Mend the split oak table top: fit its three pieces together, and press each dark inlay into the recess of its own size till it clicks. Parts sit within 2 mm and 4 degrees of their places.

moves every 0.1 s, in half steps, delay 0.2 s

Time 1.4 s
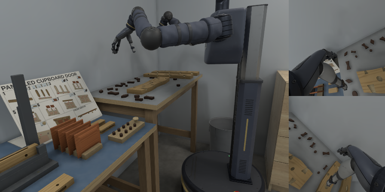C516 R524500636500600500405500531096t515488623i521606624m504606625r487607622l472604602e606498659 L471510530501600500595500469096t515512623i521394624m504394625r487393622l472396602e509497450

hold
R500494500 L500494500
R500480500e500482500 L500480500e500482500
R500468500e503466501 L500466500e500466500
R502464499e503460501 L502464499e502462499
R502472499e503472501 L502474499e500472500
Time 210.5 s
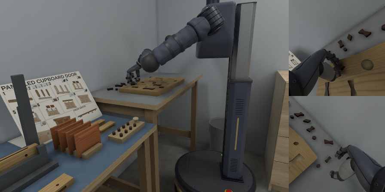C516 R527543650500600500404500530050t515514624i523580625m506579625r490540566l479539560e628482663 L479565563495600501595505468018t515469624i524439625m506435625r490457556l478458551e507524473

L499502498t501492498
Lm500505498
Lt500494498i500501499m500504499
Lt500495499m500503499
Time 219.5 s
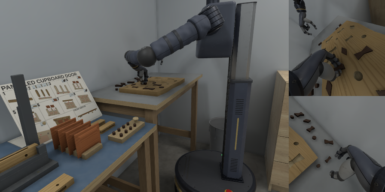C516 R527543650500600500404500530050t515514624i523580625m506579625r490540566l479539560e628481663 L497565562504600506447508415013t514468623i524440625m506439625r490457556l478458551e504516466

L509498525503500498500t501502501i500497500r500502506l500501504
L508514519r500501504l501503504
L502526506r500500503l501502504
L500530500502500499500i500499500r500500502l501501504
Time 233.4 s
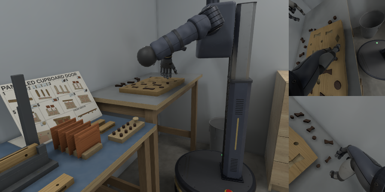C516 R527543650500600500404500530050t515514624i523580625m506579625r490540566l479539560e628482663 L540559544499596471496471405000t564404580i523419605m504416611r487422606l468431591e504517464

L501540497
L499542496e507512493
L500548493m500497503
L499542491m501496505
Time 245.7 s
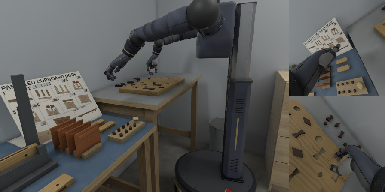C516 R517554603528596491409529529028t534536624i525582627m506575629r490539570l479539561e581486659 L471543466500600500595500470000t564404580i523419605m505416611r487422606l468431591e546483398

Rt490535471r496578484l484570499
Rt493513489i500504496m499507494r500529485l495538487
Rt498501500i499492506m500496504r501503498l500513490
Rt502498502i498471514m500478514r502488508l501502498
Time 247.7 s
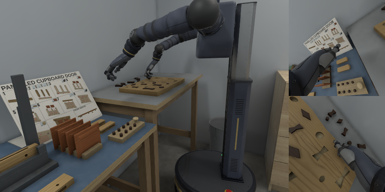C516 R517566604527596492408528529000t564596580i523580605m504582609r486579606l469569591e580491658 L471543466500600500595500470000t564404580i523419605m505416611r487422606l468431591e546483398

Rm501506506
Rm501508507
Rm502509508
R513534498m502510509
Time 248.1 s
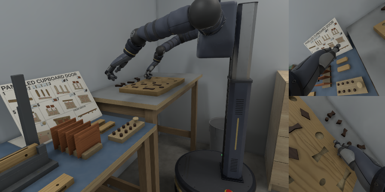C516 R516568604521597494407522530000t564596580i523580605m504579606r486579606l469569591e580493658 L471543466499600500595501470000t564404580i523419605m505416611r487422606l468431591e546483398

R513520498496498493500m502511509
R515504497499498503500m502511509
R513480498503498515500m502511507e524490511
R509460499505498523500m501510505
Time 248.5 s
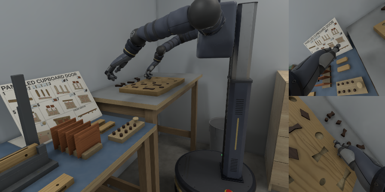C516 R517567604519598494407520530000t564596580i523580605m505580609r486579606l469569591e581493658 L471543466500600500595500470000t564404580i523419605m505416611r487422606l468431591e546483398

R505454497505500523500m500501499
R503464498504500517500m499495496
R502482499503500508500m499493495
hold
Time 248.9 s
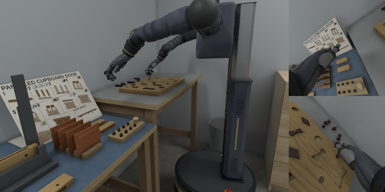C516 R518561603503600499405504530000t564596580i523580605m506591616r486579606l469569591e587491660 L470543466500600500595500470000t564404580i523419605m505416611r487422606l468431591e546483398

hold
hold
hold
Rt507491506i500503506m500501501r500499500
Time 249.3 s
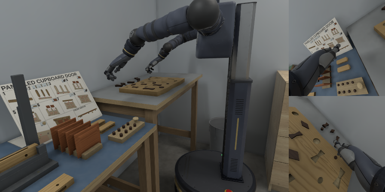C516 R518558603500600500405500530000t564596580i523580605m505584611r486579606l469569591e587491661 L470543466500600500595500470000t564404580i523419605m505416611r487422606l468431591e546483398

Rt512463524i500511516m500506506r501489497l500496499
Rt495433539i500519518m500514511r502473484l502488496
Rt458413537i500520511m501515511r503466473l507476483
Rt444428520i500511503m501513507r502476469l509477475
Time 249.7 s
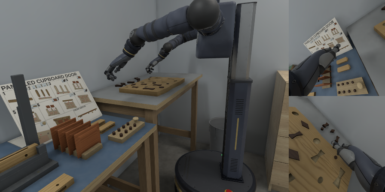C516 R518558603500600500405500530000t572584588i523586614m505586613r487575605l469568591e587491661 L471543466500600500595500470000t564404580i523419605m505416611r487422606l468431591e546483398

Rt460457503i500504499m501508503l509486478
Rt483481497l505495486
Rt491494498r500499494l502499494
R498500501t494506501i500498500m500495500l501499496
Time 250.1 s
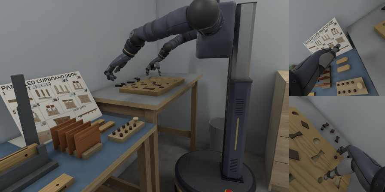C516 R518558603500600500405500530095t524494625i523603625m506605625r490541572l477541567e587491661 L471543466500600500595500470000t564404580i523419605m505416611r487422606l468431591e546483398

R492500505t496516501i500490500m500487500
R482502512m500487500
R472502519501500502500t499511499m500487500
R465502523t499511500i501493499m500488500
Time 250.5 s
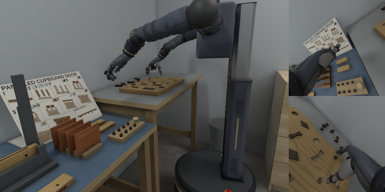C516 R517558604500600500405500530087t516496625i523597627m506600625r490540566l479539560e587491661 L471543466500600500595500470000t564404580i523419605m505416611r487422606l468431591e546483398

R462502525499500503500t500513500i501490500m500488500
R459502525499500503500t500506500i500489500m500489500e492496498
R460502524t500503500i500495500m500495500e486490497
R462502525501500502500t500502500i500495500m500497500
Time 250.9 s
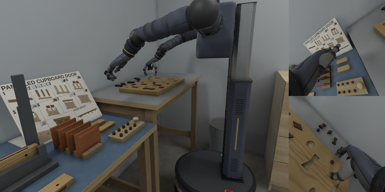C516 R510559609499600500405499530057t515512624i524586626m506583625r490540566l478539559e586491660 L470543466500600500595500470000t564404580i523419605m505416611r487422606l468431591e546483398

R462504525t500504500m500498500
R462504525501500502500t502522496i499488498m500489497r500500498l501501498
R460504524501500504500t500507499i500495499m500496499r501500500l501500500
R462502522t500495501i500501500m500503501r500500501l500500501
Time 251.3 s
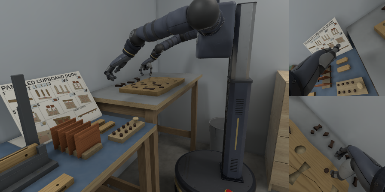C516 R501560614498600501405498530046t515516624i524578626m506577625r490540566l478539559e583490660 L470543466500600500595500470000t564404580i523419605m505416611r487422606l468431591e546483398

R463502524m500506502r500500501
R462504525501500502500
R463510524t500498500
R467516522501500502500
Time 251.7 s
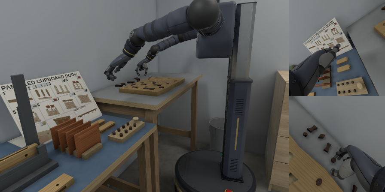C516 R492560619497600501405496530041t515519625i524575625m506575625r490540566l478539560e580490658 L471543466500600500595500470000t564404580i523419605m505416611r487422606l468431591e546483398

R480518513e486504493
R493516504e493500497
R500510500
hold
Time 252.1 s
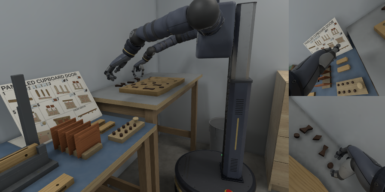C516 R485563624496600501405496530043t515518625i524576625m506576625r490540566l478539560e577491657 L470543466500600500595500470000t564404580i523419605m505416611r487422606l468431591e546483398

hold
hold
R500516500t500506500i500496500m500495500
R500532500
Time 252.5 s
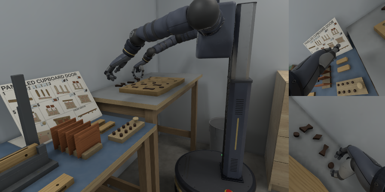C516 R485565624495600501405495530043t515518625i524576625m506576625r490540566l478539560e576492657 L471543466500600500595500470000t564404580i523419605m505416611r487422606l468431591e546483398

R500536500i500495500m500495500
R500528500t500505499i500498500m500497499
R501516502t501521494i499490498m500490497r500500498l501500498
Rt500507498i500497499m500496499r500500499l501500500
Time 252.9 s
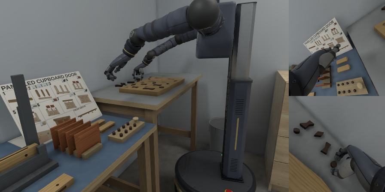C516 R485571624496600501405495530032t515523625i524571625m506571625r490540566l478539560e576494656 L470543466500600500595500470000t564404580i523419605m505416611r487422606l468431591e546483398

R500500500t501516495i499491498m500492498r500500498l500501498
Rt499490502i500502501m500504501r500500501l500500501
Rt499489503i501503502m500505502
Rt499488503i501504501m500505502
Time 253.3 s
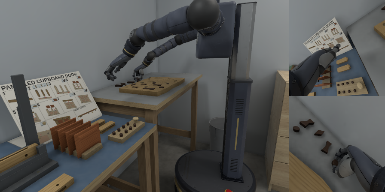C516 R485572624495600501405495530019t516532622i523567624m506566624r490540564l479539558e576496655 L471543466500600500595500470000t564404580i523419605m505416611r487422606l468431591e546483398

Rt500502501i500496500m500497501
Rt500509500i500493500m500494500
Rt501510499m500493499
Rt500505499i500498499m500498499
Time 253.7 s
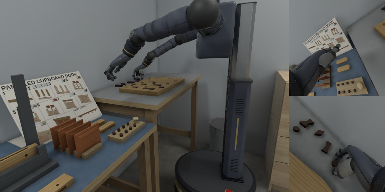C516 R485572624495600501405495530028t515524625i524567626m506568626r490540566l479539559e576496655 L471543466500600500595500470000t564404580i523419605m505416611r487422606l468431591e546483398

Rt501507498i499496499m500496499r500500499l500500499
Rt501512497i499494498m500494498r500500497l501500497
Rt501514496i499492498m500493498
Ri499493498r500500497l501501497
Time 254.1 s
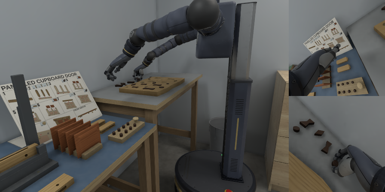C516 R485572624495600501405495530019t515530625i524564626m506565626r490540565l479539559e576496655 L471543466500600500595500470000t564404580i523419605m505416611r487422606l468431591e546483398

Rt501514496m499493497r500500497
R500496500l500500498
R500478500r500500497l500500498
R499458496
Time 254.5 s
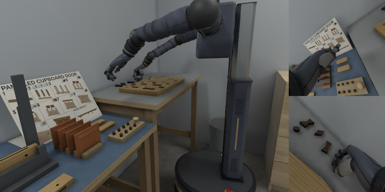C516 R485572624496600501405495530017t515531624i524563625m506564625r490540561l479540555e576496655 L471543466500600500595500470000t564404580i523419605m505416611r487422606l468431591e546483398

R493446471r500501497l500501498
R486448442e471482488
R481468419e449492474
R478488404500500500500r500501498l500501498e441504465
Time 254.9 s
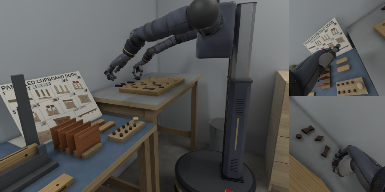C516 R484563620495600501405495530017t515531624i524563625m506564625r490541558l479540553e575493656 L471543466500600500595500470000t564404580i523419605m505416611r487422606l468431591e546483398

R477496400e435510456
R477498400e433510448
R477500400i499493498r499502499e434510443
R477500400e439514440
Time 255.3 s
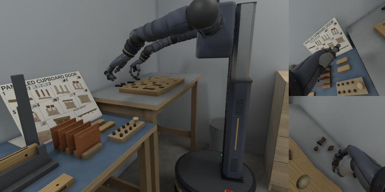C516 R480560599495600501405495530017t515531624i524563625m506564625r490542556l478541551e563493648 L470543466500600500595500470000t564404580i523419605m505416611r487422606l468431591e546483398

R477500400e441510436
R477500400
R477500400
R479500402
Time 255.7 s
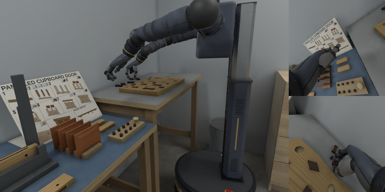C516 R474560577495600501405495530017t515531624i524563625m506564625r490543556l478541551e549495635 L471543466500600500595500470000t564404580i523419605m505416611r487422606l468431591e546483398

R479500402e456506419
R479502406e461506415
R483506430e476508437
R490510459e489506464
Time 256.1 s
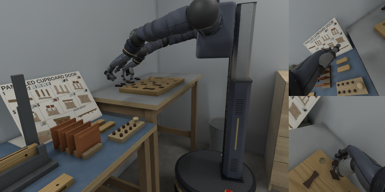C516 R470560555496600501405495530017t515531624i524563625m506564625r490543556l478541551e538498617 L470543466500600500595500470000t564404580i523419605m505416611r487422606l468431591e546483398

R497508485
R501502497
hold
hold
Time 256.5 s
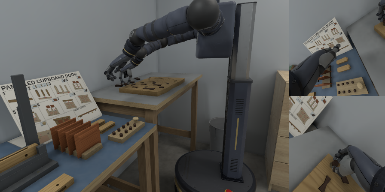C516 R468562547495600502405495530017t515531624i524563625m506564625r490543556l478541551e534499607 L470543466500600500595500470000t564404580i523419605m505416611r487422606l468431591e546483398

R500510500
R500518500
R500518500
R501512502
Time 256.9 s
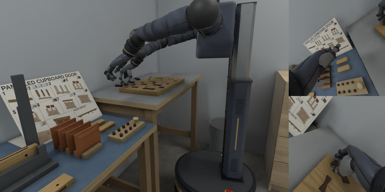C516 R468563547495600501405495530017t515531624i524563625m506564625r490543556l478541551e535499607 L470543466500600500595500470000t564404580i523419605m505416611r487422606l468431591e546483398

R501508502
R500504500
R500504500
R500506500
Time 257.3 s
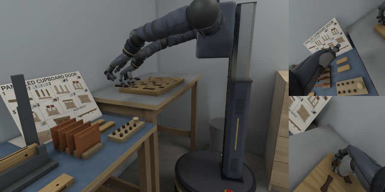C516 R468565547495600501405495530017t515531625i524563625m506564625r490543556l478541551e535501607 L471543466500600500595500470000t564404580i523419605m505416611r487422606l468431591e546483398

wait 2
R500502500t501510497i498495498m501495498
R501498502t501508498i499496499m501497499
Rt501506498r500500501l500500501
R500498500t501505499i499497500m500498500r500499502l501500502
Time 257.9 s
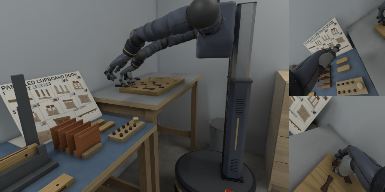C516 R468565547495600501405495530017t514531624i524563625m506564625r490543556l478541551e535501607 L471543466500600500595500470000t564404580i523419605m505416611r487422606l468431591e546483398

Rt500504499i499497499r500499503l501499503
Rr500499503l501499503
Rt500503499i500498499m500498499
Rt500501500i500499500m500499500r500500499l500500499
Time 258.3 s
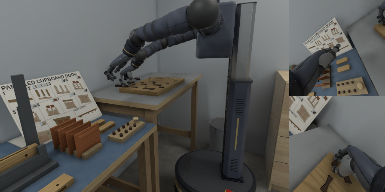C516 R468565547495600501405495530019t514530624i524563626m507565626r490542558l478541553e535501607 L471543466500600500595500470000t564404580i523419605m505416611r487422606l468431591e546483398

Rt500499500i500501501m500501500
Rt500498500i500503500m500503500
Rt500497500i500504500m500504500l500501499
Rt501496500i500505500m500505500
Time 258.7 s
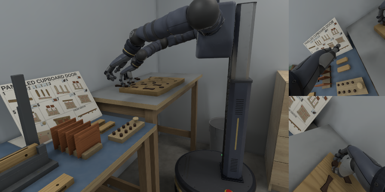C516 R468565547495600501405495530021t514529625i524564626m507565626r490542558l478541553e535501607 L470543466500600500595500470000t564404580i523419605m505416611r487422606l468431591e546483398

Ri500504500m500503500r500500502l501499502
Rl501498504
Rr500497504l500500503
Rm500499500r500498504l500500503
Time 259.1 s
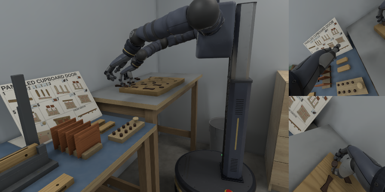C516 R468565547495600501405495530030t514525625i524569626m507570626r490542558l478541553e535501607 L470543466500600500595500470000t564404580i523419605m505416611r487422606l468431591e546483398

Rl500500503
Rr500500502l500500502
Rr500500502l500500502
Rr500500502
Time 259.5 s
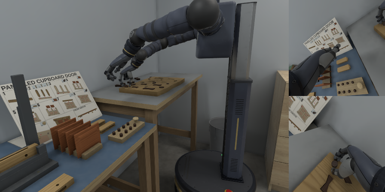C516 R468565547495600501405495530030t515524625i524570626m507569626r490540564l478540558e535501607 L471543466500600500595500470000t564404580i523419605m505416611r487422606l468431591e546483398

hold
Rl501499500
R500494500l501499500
R500490500
R501486502
R501484502
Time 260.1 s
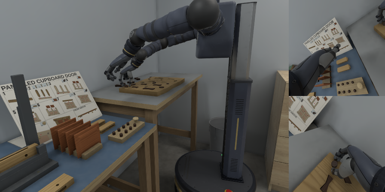C516 R468564547495600501405495530030t515524625i524570626m507569626r490540566l479539559e535501607 L470543466500600500595500470000t564404580i523419605m505416611r487422606l468431591e546483398

R498488501
hold
hold
hold
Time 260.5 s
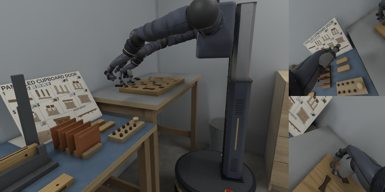C516 R468562547495600501405495530030t515524625i524570626m507569626r490540566l479539559e535500608 L471543466500600500595500470000t564404580i523419605m505416611r487422606l468431591e546483398

R502496499
R502490499
hold
hold
hold
